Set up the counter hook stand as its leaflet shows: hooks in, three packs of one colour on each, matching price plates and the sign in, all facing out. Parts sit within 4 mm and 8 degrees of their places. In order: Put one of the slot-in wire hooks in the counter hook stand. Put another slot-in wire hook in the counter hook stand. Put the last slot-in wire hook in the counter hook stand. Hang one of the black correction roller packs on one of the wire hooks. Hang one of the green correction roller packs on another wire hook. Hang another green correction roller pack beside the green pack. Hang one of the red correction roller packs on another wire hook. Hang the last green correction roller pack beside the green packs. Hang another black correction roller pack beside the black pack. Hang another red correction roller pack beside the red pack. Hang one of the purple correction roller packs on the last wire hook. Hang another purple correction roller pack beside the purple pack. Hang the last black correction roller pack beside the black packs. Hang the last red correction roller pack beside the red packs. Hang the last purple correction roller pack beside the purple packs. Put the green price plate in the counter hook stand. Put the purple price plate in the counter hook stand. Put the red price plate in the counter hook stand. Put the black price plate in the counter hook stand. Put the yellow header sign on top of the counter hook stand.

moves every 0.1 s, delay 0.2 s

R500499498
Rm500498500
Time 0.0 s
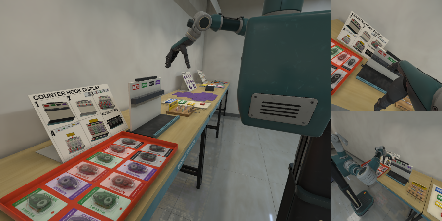C517 R516505464500600499412501547096t515488623i521606624m504606625r487607622l472604602e620464459

Ri498500500m500481499r500489501l500498501
Ri496500500m500456485r500458494l502476507
Ri495500500m502445462r502437467l506446496
Rm502460456r503450448l507439468
Ri498500500l505462455
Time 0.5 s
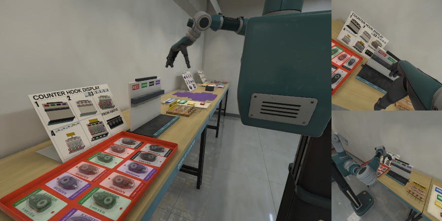C517 R516505464500600499412501547080t515488623i517606624m504561609r488562613l474576609e620464459

Rl501489465
Rm500499494l500500486
Rm500500495r500501495l501500495
Rl501501497 B498497502
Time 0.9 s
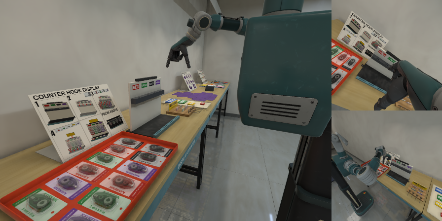C517 R516505464500600499412501547072t515488623i515605624m506543578r490539571l478538563e620464459

Rl500501497 B492491509
Rr500500499l500501499 B485481519
B477471528
B471463535
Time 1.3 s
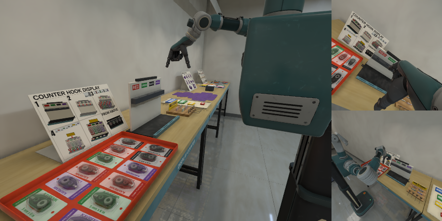C517 R517505463501600499411501545072t515488623i515606624m506544574r490540566l479539560e622464461

B466457540
B463453544
B462451546
B464452545
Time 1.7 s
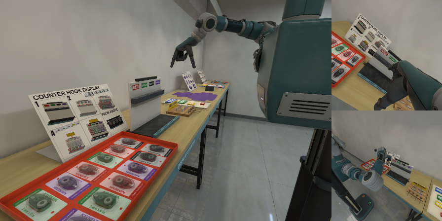C517 R525505466500600499406501535072t515488623i515606624m506544574r490540566l479539560e629464475

B466455542
B470461538
B474468532
B481476524
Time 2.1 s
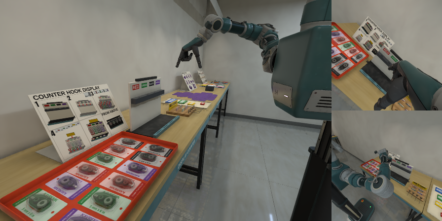C517 R532505469500600499403501523072t515488623i515606624m506544574r490540566l479539560e633464490

B488485514
hold
hold
hold
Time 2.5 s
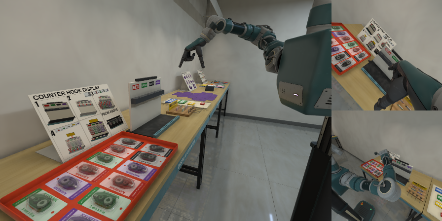C517 R535505470500600499402500518072t515488623i515606624m506544574r490540566l479539560e635463497

hold
hold
hold
hold
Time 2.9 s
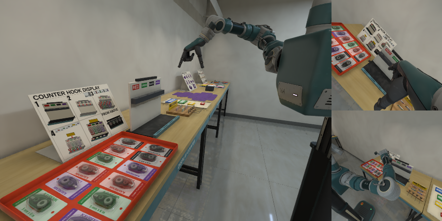C517 R534505470501600499402501518072t515488623i515606624m506544574r490540566l479539560e635464496

hold
R495506502499504504500t500501500i500499500
R489513506497509508500t500506502i500494502
R482522512495514512500t500512501i500489501
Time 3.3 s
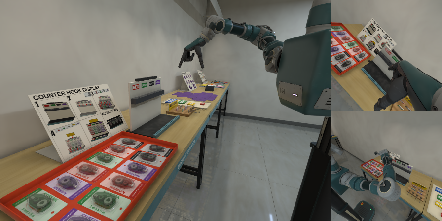C517 R533506471499600499402499520071t515488623i515605624m506544574r490540566l479539560e635465497

R476527515494518515500t500515501i500485501
R472532517493521519500i500488500
R470535518493524521500t500510500i500490500
R474537522491526522500t500512500i500488500
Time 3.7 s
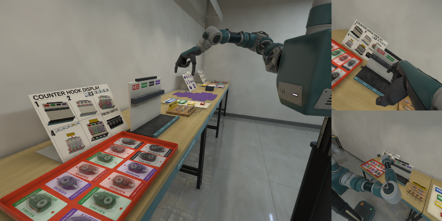C517 R523517476478597492411484543048t515503625i516589625m506544574r490540566l479539560e633474501

R480537525490528521500t500512500i500489500
R490533529488527520500t500510500i500489500
R502530532487527518500t500509500i500495500
R517525536485525515500i500495500
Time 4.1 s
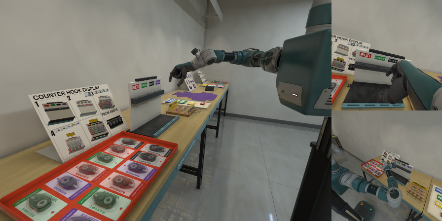C517 R513532486449586491440472575029t515516625i516576626m506544574r490540566l479539560e629493504

R528521538483524513500t500505499i500491499r500500499l500500499
R538516542483522510500t500500499i499498500r500499500
R543514542483520508500t500506499i500494499r500500499e524468486
R544514544485519506500t500500501i500502500r500500501e528485488
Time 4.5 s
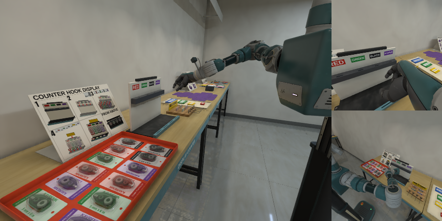C517 R522541503433574493473485595018t515523624i516568625m506543574r490540566l479539559e635477501

R543516545487518504500t500500501i500502500l500500501e530499490
R541519546490516502500e528511493
R540520546493514501500t500499500e524513494
R536522546495513500500r500500499e516514497
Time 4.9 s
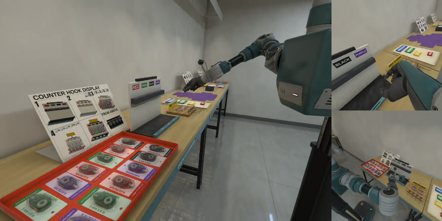C517 R539547522427568497498502600019t515523625i516570625m506543574r490540567l479539560e647475497

R534524547498512499500e509511499
R531525548500511497500e504516502
R531526549501511496500
R530526549501510497500
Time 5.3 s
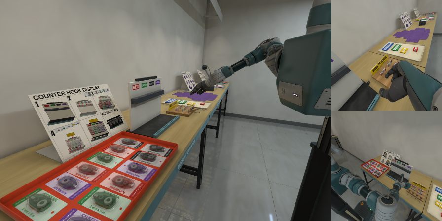C517 R552557543428569506515506599019t515523625i516571625m506543574r490540566l479539560e651480496

R530526548501510497500
R530526548501510497500
R530525548502511496500
R528523545502510496500
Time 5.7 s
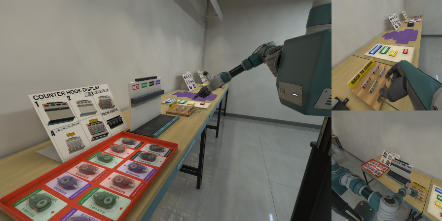C517 R564568564433572517529505596019t515523625i516571625m506543574r490540566l479539560e648485499

R524522540501509497500
R515521532501507498500
R505521524501505498500
R496519515
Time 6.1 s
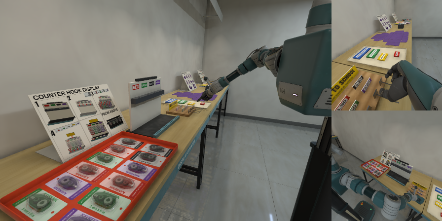C517 R573577582438574526540501592019t515523625i516571625m506543574r490540566l479539560e641491502

R493515508
R494508503
hold
hold
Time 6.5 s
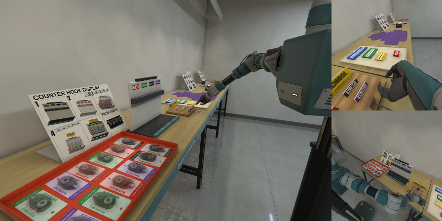C517 R571584587440575527542501591019t515523625i516571625m506543574r490540566l479539560e635496503

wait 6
R501498497
hold
hold
hold
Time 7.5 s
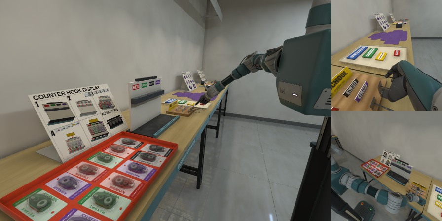C517 R571584587440575527542500591019t515523625i516571625m506543574r490540566l479539560e635497504

R497503500
R494508502
R491511502
R492511503499500500500
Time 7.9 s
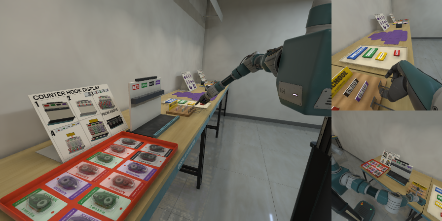C517 R570585588440575527542500591019t515523625i516571625m506543574r490540566l479539560e633498504

R493509502
R494507502
hold
hold
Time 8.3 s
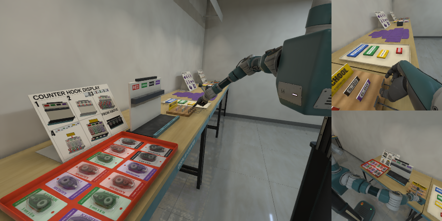C517 R566590589440575527542501591019t515523625i516571625m506543574r490540566l479539560e628502504

R501499498
Rt500506500i499496500
hold
Rt500506500i500495500
Rt500505500i500495500
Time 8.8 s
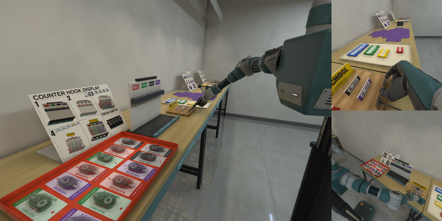C517 R566590589440575527542501591014t515527625i515568625m506543574r490540566l479539560e628503504

Rt500505500i500495500
Rt500501499i500498499
Rt500507498i501492498m500500499r500500499l500500499
Rt501514495i502485495m500500497r500500497l501500497
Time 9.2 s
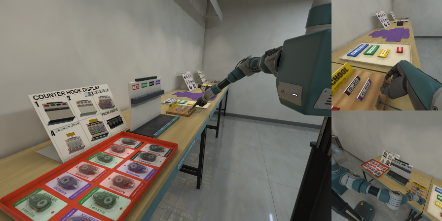C517 R566590589440575527542501591010t515530625i515566626m506543574r490540566l479539560e628503504

Rt502519494i503481494
Rm500500497r500500497l501501497
Rm500500497r500500497l501500497
Rm500500497r500500497
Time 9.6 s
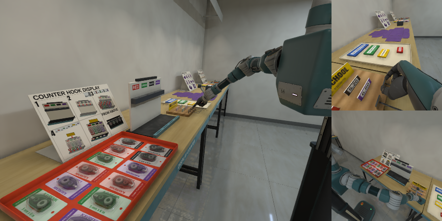C517 R566590589440575527542501591008t515531624i515564625m506544571r490540563l479539557e628503504

Rm500500497r500500497l500500498
hold
Rm500500497r500501497l500500498
R501494499
R502485498m500500497l500501498
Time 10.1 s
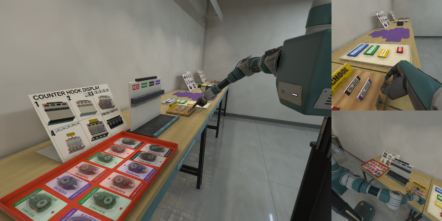C517 R566590589440575527542501591008t515531624i515564625m506544567r491540559l479540554e628503504

R502475497
R500469495501500499500m500501498r499501499
R495468490502499496500
R488471484504498492500r499501499l500501499
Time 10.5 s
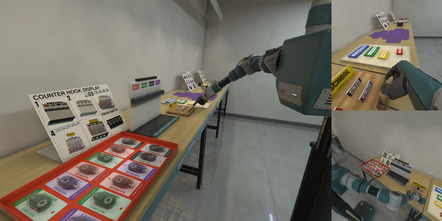C517 R566583589440575527542501591008t515531624i515564625m506544564r491541557l479540552e632498504

R479473475507497487500
R471473466510496482500
R464471459511495479500r500502500
R461471455512495478500
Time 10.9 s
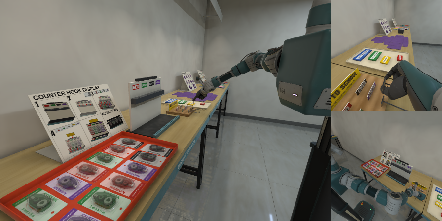C517 R561572581450580532538488592009t515531624i515564625m506545563r490542556l478541551e636495503

R459472454512495479500
R458473453511495481500
R457475453509495483500
R457476452507495486500
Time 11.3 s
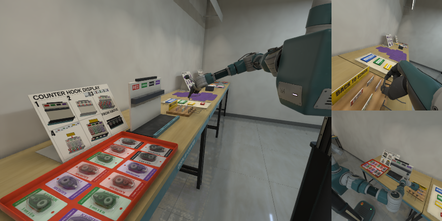C517 R546561564472586543524463589009t515531624i515564625m506545563r490543556l478541551e629499505

R456478452505495490500
R456480453504495493500e462513500
R456482453502495496500e459510498
R455482453500495498500
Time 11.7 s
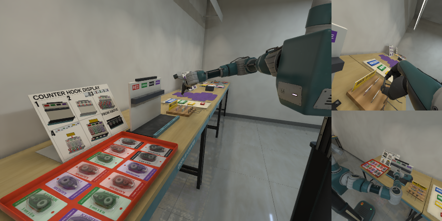C517 R529551544483585550510451586009t515531624i515564625m506545563r490544556l478541551e614506505

R455484453498496501500
R455484454497498503500
R456484454494500506500
R456484454492502509500
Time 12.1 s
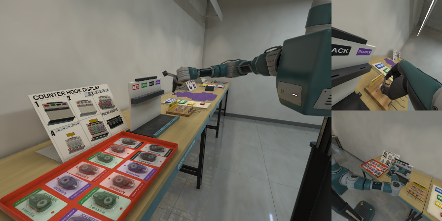C517 R511544525482585549504451587009t515531624i515564625m506545563r490544556l478541551e596510501

R457485455490504512500e454504482
R458486455487507515500e454502479
R459486456485509518500
R460487458483511520500
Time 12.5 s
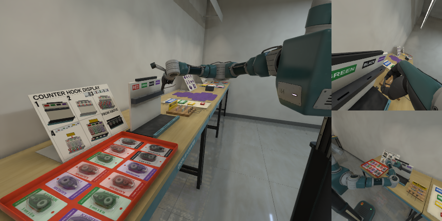C517 R493538506472588539513463592009t515531624i515564625m506545563r490544556l478541551e577512493

R463489461483511520500
R467490464484511519500
R472493470486509516500
R478497477489507512500e482502483
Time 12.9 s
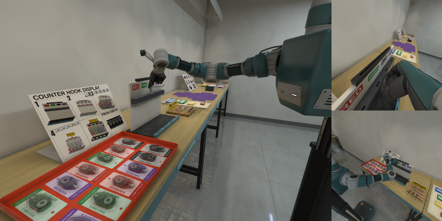C517 R476534488454585523533493594009t515531624i515564625m506545563r490544556l478541551e562515482

R485504485493505508500
R492510492497502505500
R497512498499501502500
hold
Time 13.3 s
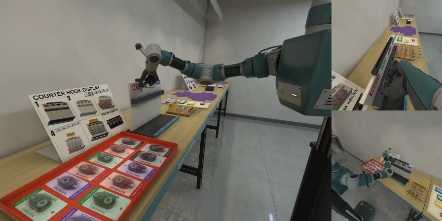C517 R467533479443581516542512590009t515531624i515564625m506545563r490544556l478541551e557517477

hold
hold
hold
hold
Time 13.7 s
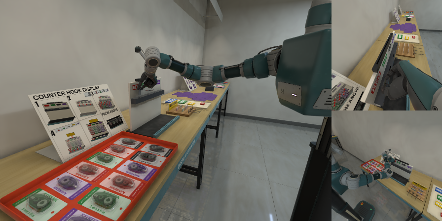C517 R467536479442580516542513590009t515531624i515564625m506545563r490544556l478541551e558518477

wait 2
R500500498
R500503498
R500505497
R501505498
R501504498
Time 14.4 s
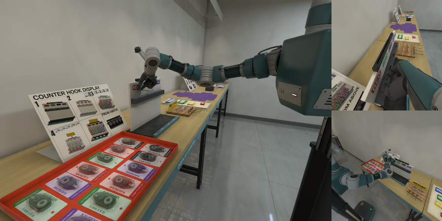C517 R466537479442580516542512590009t515531624i515564625m506545563r490544556l478541551e557519476

R501503499
R500503499
R500502499
R501502499
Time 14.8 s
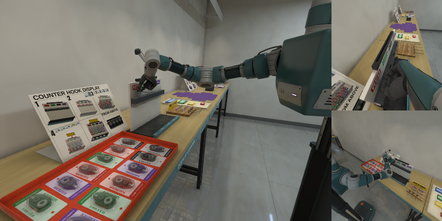C517 R466539479442580516542513590009t515531624i515564625m506545563r490544556l478541551e558519476

hold
R502501500
R501501500502500499500
R500502498504500497500
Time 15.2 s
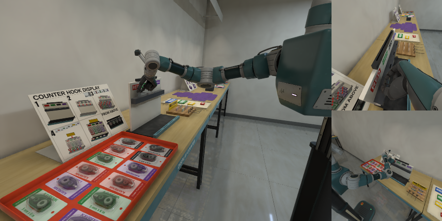C517 R466540479442580516542512590009t515531624i515564625m506545563r490544556l478541551e558520476

R499503496505499497500
R499504495506499497500
R500504496506500497500
R500504496505500497500
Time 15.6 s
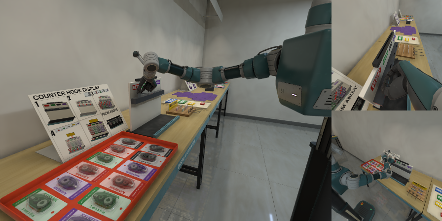C517 R466542479445581521542505591009t515531624i515564625m506545563r490544556l478541551e557520475

R500505497503500498500
R501505498
R501505499
R501505499
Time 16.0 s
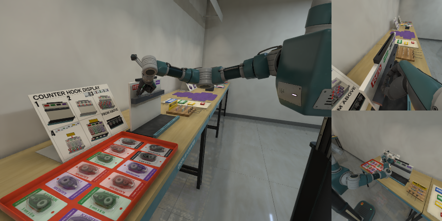C517 R466544478448581525542499591009t515531624i515564625m506545563r490544556l478541551e555521473

R501504499
hold
hold
hold
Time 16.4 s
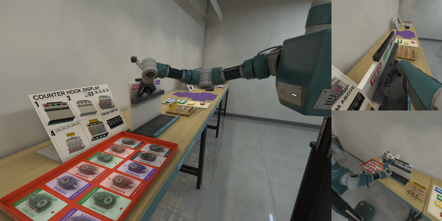C517 R466546478447581525542500591009t515531624i515564625m506545563r490544556l478541551e556521473

hold
hold
R501500499
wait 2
Rt501509498i501491498
Rt499500500i500499500
Rt500499500i500501500
Rt500499500i500501500
Rt500498500i500502500
Rt500498500i500503500
Rt500496500i500503500
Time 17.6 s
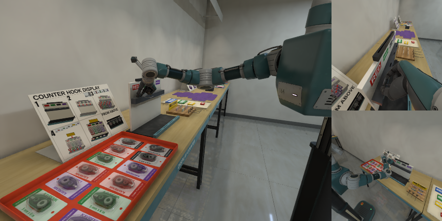C517 R466546478448581525542500591012t515529625i515566625m506545563r490544556l478541551e556522473

Rm500499503r500499502l500499501
Rm500500506r500498506l501497503
Rm500500506r500499504l501498505
Rt500499500m500501505r500497504
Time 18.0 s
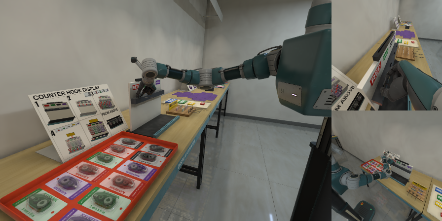C517 R466546478447581525542500591017t515525625i515569626m506544565r490543557l478541551e556522473

Rm500501503r500499504l500500502
Rm500500502r500498503l500500502
Rm500500502r500500502
Rm500500502r500500502l500500502
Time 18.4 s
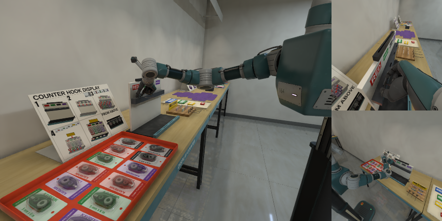C517 R466546478447581525542500591018t515524625i515570626m506545571r490540563l479539556e556522473

R504494497m500500502
R510486494l501500502e502494505
R516478494499499502500t500499500i500501500e507492511
R521475496495498504500m500499501
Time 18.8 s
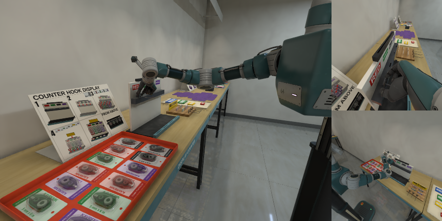C517 R467544478447581525542500591018t515524625i515570626m506544573r490540566l478539558e556521474

R523480502490497508500
R523489509484495512500
R526497518480494517500
R533501525477494520500e568511537
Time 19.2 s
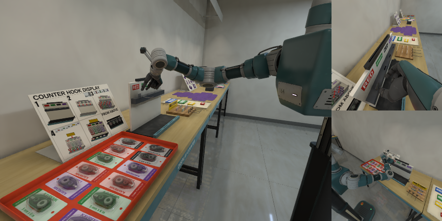C517 R475536478439578511537516591019t515523625i515571626m506543574r490540566l479539559e566521483

R541503531478498521500e580504537
R548504534482503519500e586494532
R550506535488508516500e581483524
R550508534494512511500
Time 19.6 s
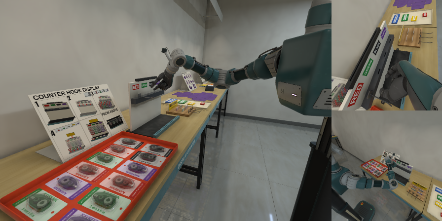C517 R490537490420559488526552582019t515523625i515571626m506543574r490540566l479539559e596523498

R543508529498512506500
R531507521500509503500
R522506515500506502500
R519506513500505501500e522482501
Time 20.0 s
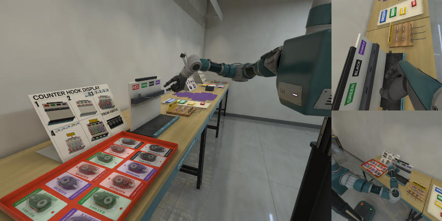C517 R507540503413548498531560574019t515523625i515571626m506543574r490540566l479539559e619512504

R518504513501505500500e517493499
R516505511501504500500e514501498
R515505511501503500500e514500498
R516506512501503499500e516502498
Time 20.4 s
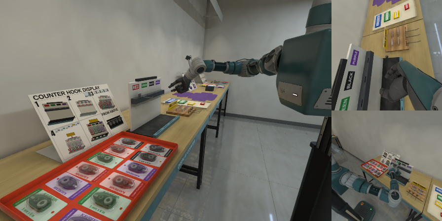C517 R513542509412547504535560572019t515523625i515571626m506543574r490540566l479539559e626508504

R517506513502503499500
R518507514502503498500
R520508517503502498500
R528513527505502496500e521545483
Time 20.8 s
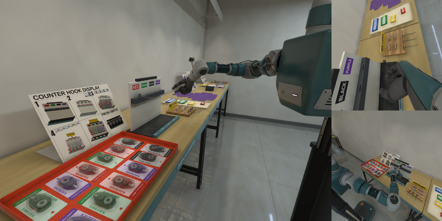C517 R520545515413549508539558572019t515523625i515571626m506543574r490540566l479539559e632513503

R537521536507501493500
R541525541509500491500
R540525541510498489500e525515485
R538525541510497489500e523507488
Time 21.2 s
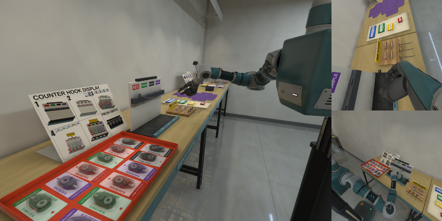C517 R532553530417554513543548576019t515523625i515571626m506543574r490540566l479539559e642528496

R538525542510497489500e520503490
R538526542510497488500e517502491
R538525542511497488500e514500493
R537525541511497488500e511498495
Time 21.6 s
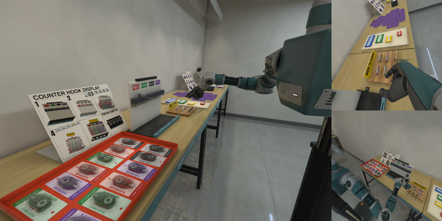C517 R548564548426565518545529584019t515523625i515571626m506543574r490540566l479539559e651530492

R537525540510497489500e508498497
R534523537509497490500e505497499
R528522532508497491500e500497501
R516521526506498493500
